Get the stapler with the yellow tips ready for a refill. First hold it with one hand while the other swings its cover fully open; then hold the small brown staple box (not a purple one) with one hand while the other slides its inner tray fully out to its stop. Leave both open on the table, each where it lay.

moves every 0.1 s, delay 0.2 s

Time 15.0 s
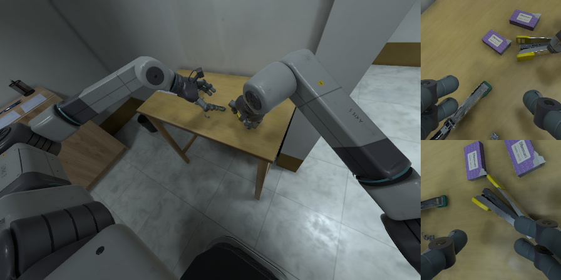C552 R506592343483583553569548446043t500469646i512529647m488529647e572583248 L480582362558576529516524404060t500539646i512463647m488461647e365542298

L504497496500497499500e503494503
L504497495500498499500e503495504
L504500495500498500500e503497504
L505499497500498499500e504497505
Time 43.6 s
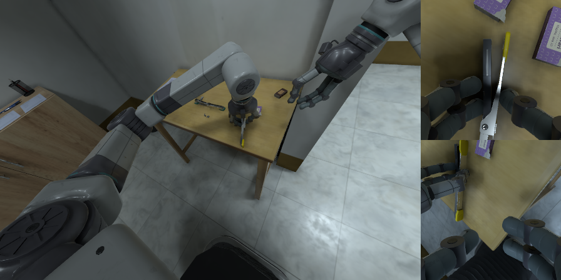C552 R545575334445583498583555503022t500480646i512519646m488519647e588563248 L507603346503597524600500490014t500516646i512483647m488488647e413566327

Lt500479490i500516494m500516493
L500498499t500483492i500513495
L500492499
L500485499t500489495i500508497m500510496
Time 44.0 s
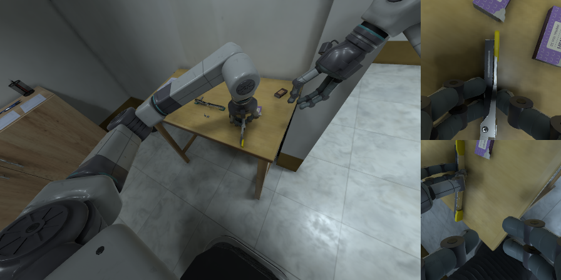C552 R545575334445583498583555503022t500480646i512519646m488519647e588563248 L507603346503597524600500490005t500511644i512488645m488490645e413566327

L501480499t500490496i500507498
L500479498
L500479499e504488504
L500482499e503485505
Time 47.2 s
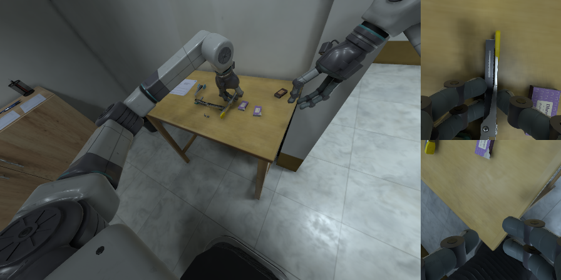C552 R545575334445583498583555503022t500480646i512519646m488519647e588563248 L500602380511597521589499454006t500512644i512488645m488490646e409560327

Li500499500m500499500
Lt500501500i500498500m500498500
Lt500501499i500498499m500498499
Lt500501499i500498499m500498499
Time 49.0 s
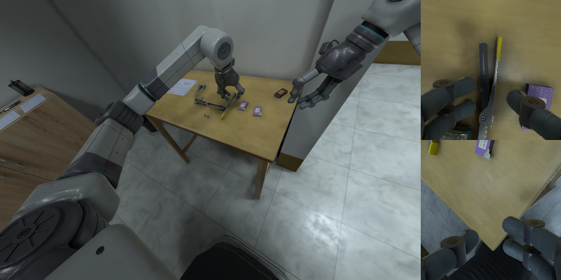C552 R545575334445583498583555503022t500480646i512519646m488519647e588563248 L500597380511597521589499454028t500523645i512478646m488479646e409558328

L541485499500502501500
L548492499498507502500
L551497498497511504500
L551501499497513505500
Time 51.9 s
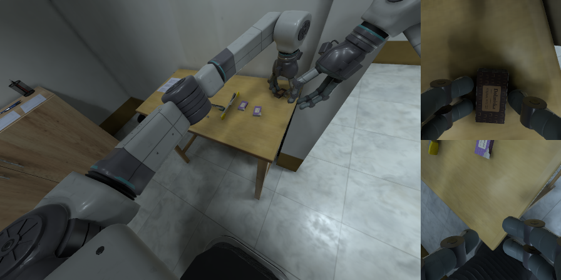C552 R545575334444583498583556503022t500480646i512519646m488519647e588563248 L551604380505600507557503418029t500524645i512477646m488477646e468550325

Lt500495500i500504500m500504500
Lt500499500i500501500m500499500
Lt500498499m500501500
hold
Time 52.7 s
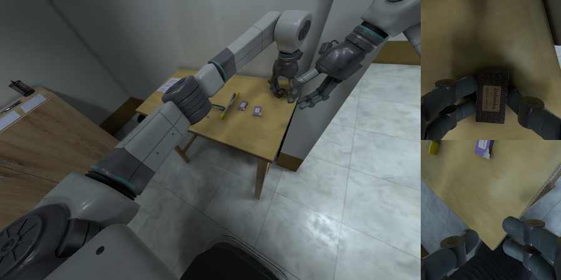C552 R545575334444583498583556503022t500480646i512519646m488519647e588563248 L551604380504600507557504418025t500522645i512480647m488479647e468550325

L488468482500501499500
L484475476502504494500
L481485471503508490500
L479491469503510488500
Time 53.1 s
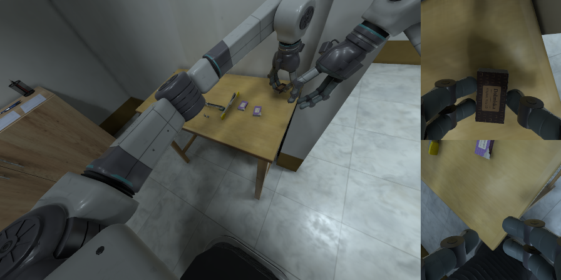C552 R545575334444583498583556503022t500480646i512519646m488519647e588563248 L548594376505600508556504417025t500522645i512480646m488479647e463548327

L480492469504510487500e452523503
L481492470504511487500
L480493470504511487500
L480493470504511487500
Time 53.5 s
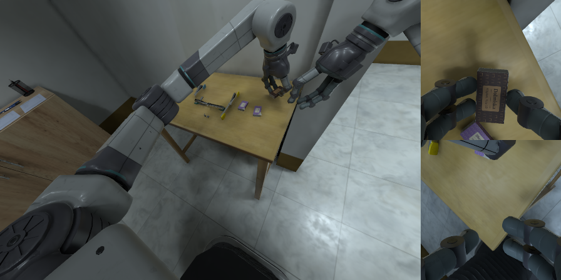C552 R545575334445583498583556503022t500480646i512519646m488519647e588563248 L539589362526596512543500410025t500522645i512480646m488479647e434558331

L480494469504511487500
L480493469504511487500
R499499498 L481493470504511487500
R494501498e499498502 L481493470504511487500
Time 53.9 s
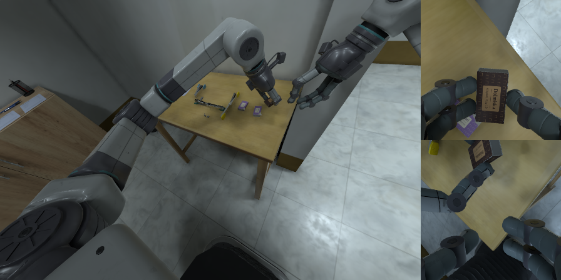C552 R545575334445583498583556503022t500480646i512519646m488519647e588563248 L531586350546588512528499404025t500522645i512480646m488479647e413563327

R489503498e500496502 L481494470503511487500
R486503498 L482494473503510488500
R485502498 L486494478503507491500
R484504498500499501500 L493497487502504495500
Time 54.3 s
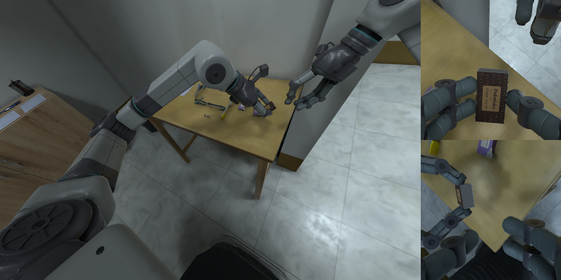C552 R542577334445583498583555503022t500480646i512519646m488519647e589562248 L523584337564576508512501401025t500522645i512480646m488479647e393564320

R486504498 L498498495
R492502499
hold
hold
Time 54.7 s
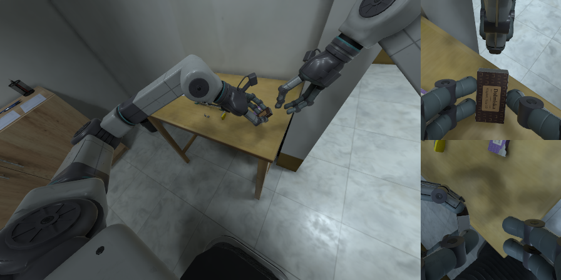C552 R536578334444583498583556504022t500480646i512519646m488519647e587564249 L520583333569572507507503400025t500522645i512480646m488479647e389563317

hold
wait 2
R501498499 L500500499
hold
hold
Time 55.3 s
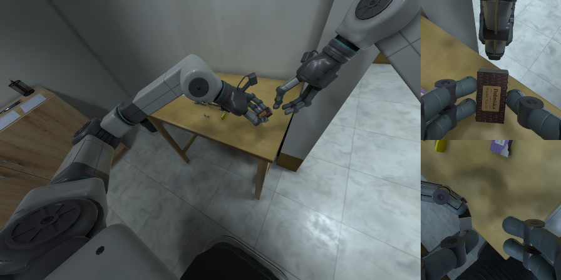C552 R536579334444583498583556504022t500480646i512519646m488519647e587564249 L520583333569572507507503400025t500522645i512480646m488479647e389563317

hold
R495502497500501499500 Lm500503499
R491505497500502498500
R492505498
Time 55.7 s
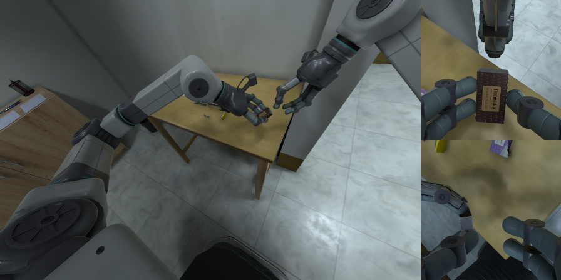C552 R535579334444583498583556503022t500480646i512519646m488519647e587564249 L520583333569572507507503400025t500522645i512480646m488479647e389563317

R495503498
R497501498 L501498499
Rt500499500
R504495499
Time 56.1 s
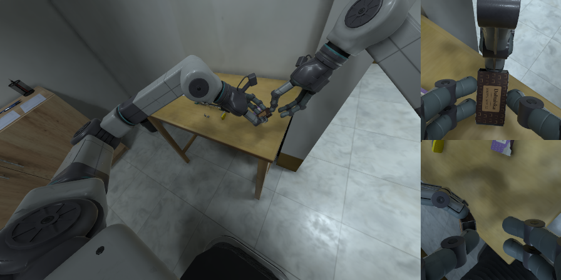C552 R532581333445584499584555502021t500481645i512519646m488519647e586565249 L520583333569572507507503400025t500522645i512480646m488480646e389563317

R509491499 L500498499497498499500
R512488499 L500498499485485498500
R511489499 L500499499472470497500
R506492498501499501500 L500499498466464497500
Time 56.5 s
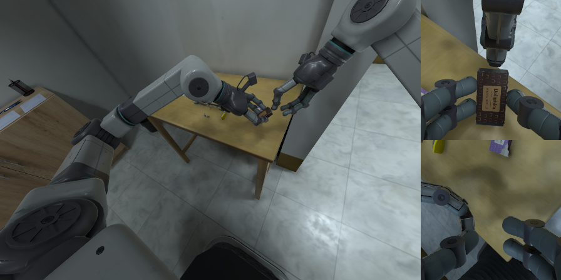C552 R535579334445584499584555502022t500480645i512519646m488519647e587564249 L520583333570571506511497401025t500522645i512480646m488480646e389563317

R501495498501499502500 L500498498464463496500
R498496499501499503500 L500498499465463496500
R497496499501499503500 L500498499464462496500
R496496498501499504500 L500498499464462496500
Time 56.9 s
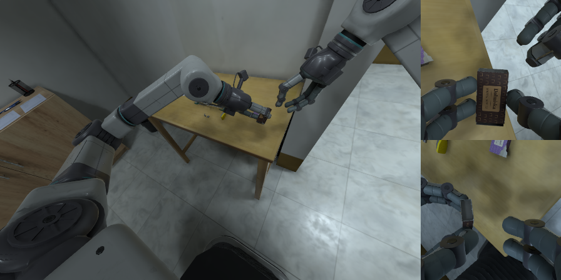C552 R537576333444583499583556503022t500480645i512519646m488519647e588563249 L520583333570571506556451433025t500522645i512480646m488480646e389564317

R496495498501498505500 L501499499465463497500
R496494498501498506500 L501499499464463497500
R496493498501498506500 L500498499465464496500e503501502
R496495498501499505500 L500498498464462496500
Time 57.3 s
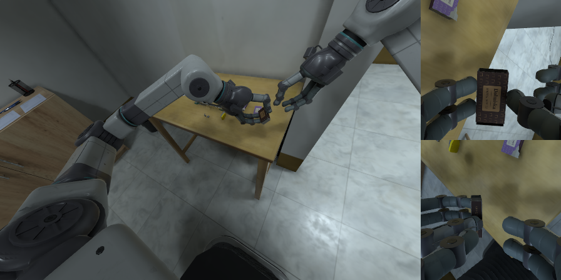C552 R535575334439579499579561506022t500480645i512519646m488519647e587564249 L520583333569572507572431505025t500522645i512480646m488480646e390566317

R497496498501499503500 L500498498465463496500
R498496498501499503500 L500498499465463496500
R497497498 L500499499464463496500
R495502499501500501500 L500499499464463497500
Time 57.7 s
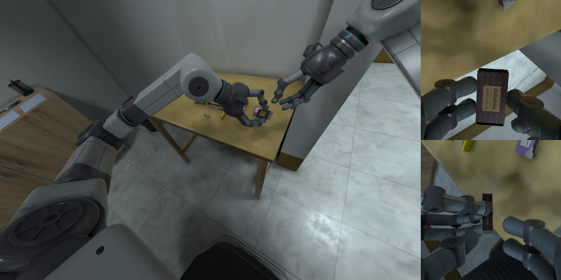C552 R533573333434575499574566509022t500480645i512519646m488519647e586566248 L520583333569572507545450574025t500522645i512480646m488480646e390565317

R493506499 L500498499467466497500
R492508498 L501498499480478498500
R492507498 L500498499492492499500
R493505498 L500498498
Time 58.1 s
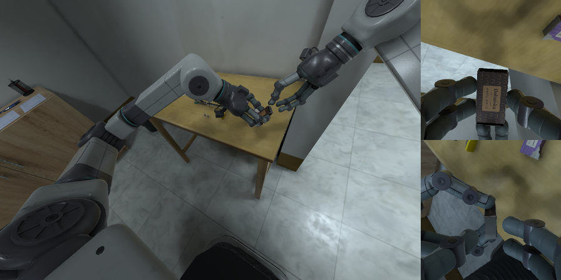C552 R530575333432574499573567509022t500480645i512519646m488519647e586568248 L520583333569572506495497600025t500522645i512480646m488480646e391567317

R495503498
R498501498
hold
hold
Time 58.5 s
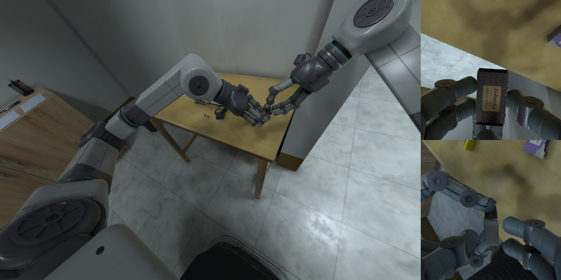C552 R528577333432574499573567509022t500480645i512519646m488519647e585569248 L520583333569572505494498600025t500522645i512480646m488480646e390567317

R500498499
Rt500502500i500498500m500498499
R500499499499499498500t500502499m500497499
R500499499499498497500t500502500m500497500
R499499499500499498500t500504500i500496500m500496500
Ri500496500m500496500
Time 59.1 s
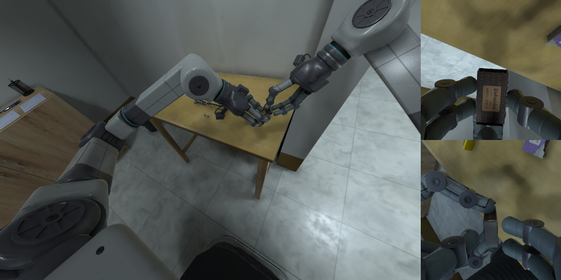C552 R528578333434575498574566510019t500481645i512517646m488517646e584568249 L520583333569572505494498600025t500522645i512480646m488480646e390567317

Rt500504500i500496500m500495500
Rt500504500i500495500m500495500
Rt500504500m500495500
Rt500501500i500499500m500499500
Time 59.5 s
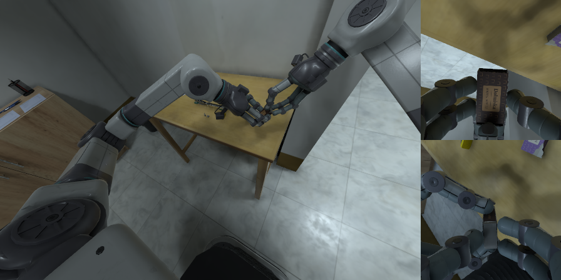C552 R528578333435576497575565510011t500485645i512514646m488513647e584568249 L520583333569572506494498600025t500522645i512480646m488480646e390567317

Rt500503499i500498499m500497499
R501498498t500505497i500497498m500496498
R502497498
R502496499t500506498i500495499m500495498
R503495499
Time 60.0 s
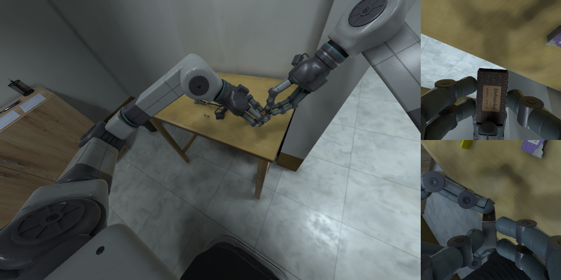C552 R528578333435576497575565510009t500486645i512512646m488512647e584568249 L520583333569572505494498600025t500522645i512480646m488480646e390567317

R503495498i500496499
R502496498m500497499
Rt500501500
Rt500501500i500499500
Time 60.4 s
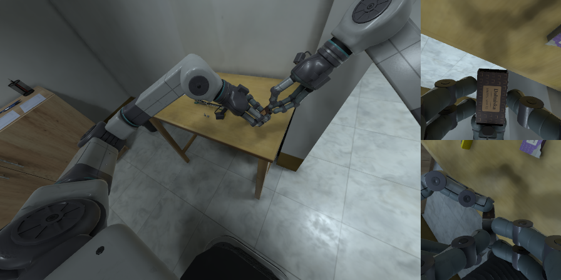C552 R529577333435576497575565510000t500491644i512508646m488508645e585567249 L520583333569572505494498600025t500522645i512480646m488480646e390567317

Rt500501502i500498501m500499501
Rt500493502i500506502m500507502
Rt500488501i500512501m500513501
Ri500513501
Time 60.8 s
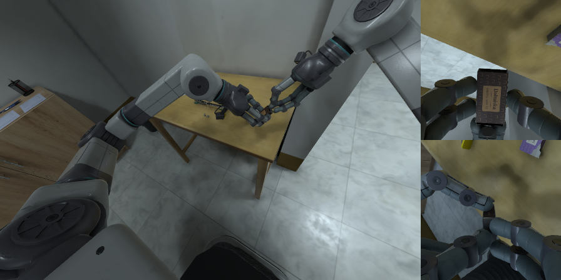C552 R529576333435576497575565510000t500491645i512508646m488507646e585567249 L520583333569572505494498600025t500522645i512480646m488480646e390567317

Rt500493500i500508500
Ri500503500
hold
hold
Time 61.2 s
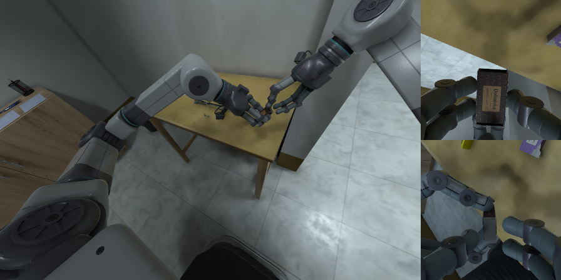C552 R529576333435576497575565510022t500480645i512519647m488519646e585567249 L520583333569572505494498600025t500522645i512480646m488480646e390567317

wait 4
R499500499
R498501499
R497502498
R496503498
hold
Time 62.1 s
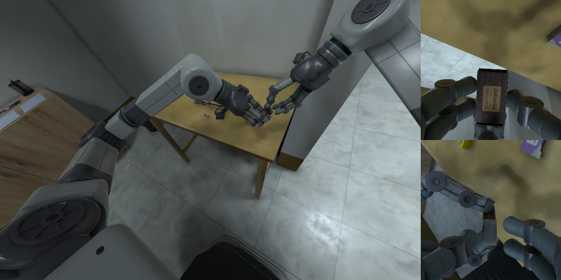C552 R528577333435576497575565510022t500480645i512519647m488519646e585567249 L520583333569572505494498600025t500522645i512480646m488480646e390567317

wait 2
Rt500505500i500495500m500496500
hold
Rt500505500i500495500
Rt500505500i500494500m500496500
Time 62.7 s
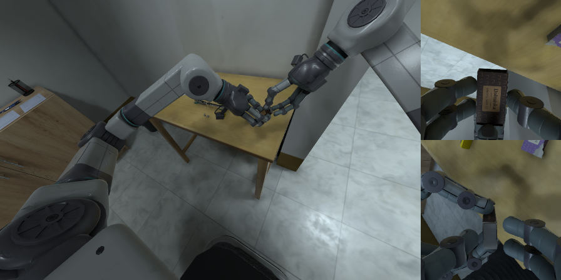C552 R527578333435576497575565510021t500481645i512519647m488519646e584568249 L520583333569572506494498600025t500522645i512480646m488480646e390567317

Rt500505500i500494500m500496500
Rt500499500i500497500m500496501
Rt500499499i500500499m500496500
Rt500504498i500496498m500499499
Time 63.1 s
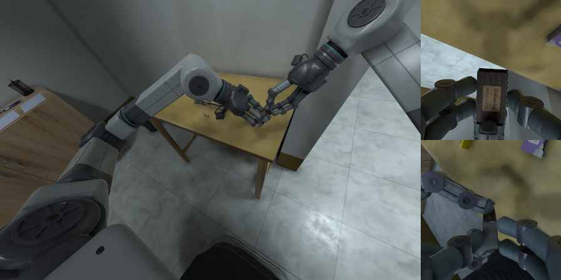C552 R528578333435576497575565510010t500486646i512513647m488514646e584568249 L520583333569572506494498600025t500522645i512480646m488480646e390567317

Rt500509497i500494498m500499498
Rm500499499
R501498498t500507498m500497499
R502496498
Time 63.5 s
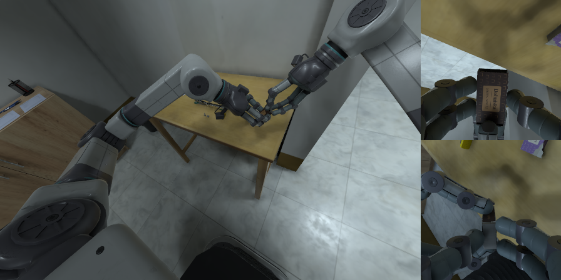C552 R528578333435576497575565510009t500487645i512512647m488513646e584568249 L520583333569572506494498600025t500522645i512480646m488480646e390567317

R503495498
R504494499
R503495499
hold
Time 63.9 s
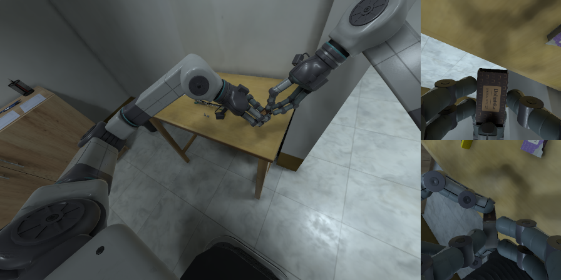C552 R528577333435576497575565510008t500487645i512513647m488513646e585568249 L520583333569572506494498600025t500522645i512480646m488480646e390567317

hold
Rt500504499i500495498m500497499
Rt500501500i500498500m500499500
Rt500499500i500501500m500501500
Ri500502500m500502500
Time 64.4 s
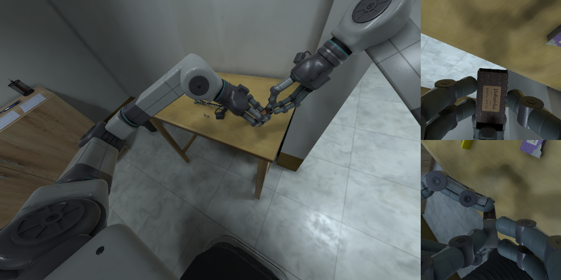C552 R529577333435576497575565510009t500487646i512512647m488513646e585567249 L520583333569572506494498600025t500522645i512480646m488480646e390567317

Rt500498500m500502500
Rt500498500i500503500m500503500
Rt500497500
Ri500503500m500501500
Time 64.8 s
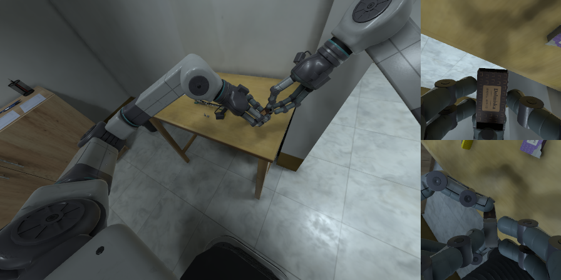C552 R529576333435576497575565510012t500486646i512514648m488515646e585567249 L520583333569572505494498600025t500522645i512480646m488480646e390567317

Ri500502499
Rt500499500i500501499
Ri500500499
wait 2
R499500498
R498501498
R498501498
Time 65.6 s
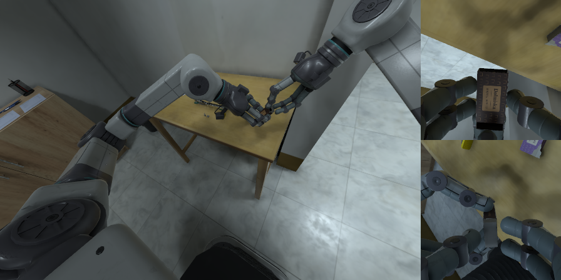C552 R529577333435576497575565510017t500482646i512517646m488517647e585567249 L520583333569572506494498600025t500522645i512480646m488480646e390567317

hold
hold
Rt500504500i500498500m500497500
Rt500506500i500495500m500495500
Rm500495500
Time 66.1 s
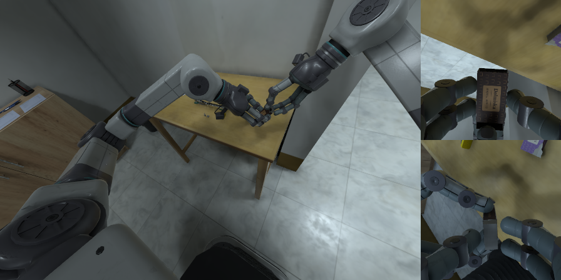C552 R528577333435576497575565510016t500483646i512517646m488516647e585568249 L520583333569572505494498600025t500522645i512480646m488480646e390567317

Rt500506500i500495500m500495500
Rt500501500i500498500m500500499
Rt500504498i500498499m500497499
R500498499t500507497i500496498m500495498
R502496499
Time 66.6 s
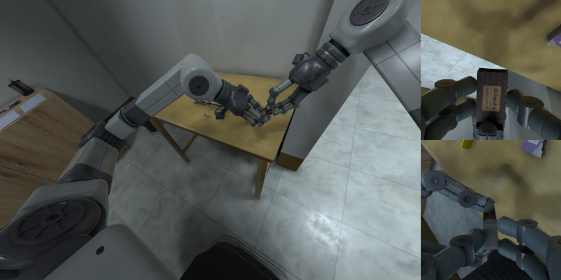C552 R528577333435576497575565510009t500487646i512513647m488514647e585568249 L520583333569572505494498600025t500522645i512480646m488480646e390567317

R504494499i500495498
R506492499
R507490499
R508489499m500495498
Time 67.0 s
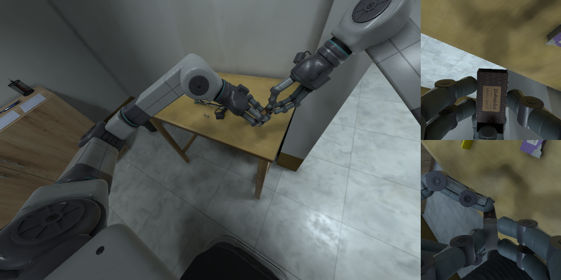C552 R529576333435576497575565510008t500488646i512513647m488513647e585567249 L520583333569572506494498600025t500522645i512480646m488480646e390567317

R508489499
R507490498
R507491498
R506493499
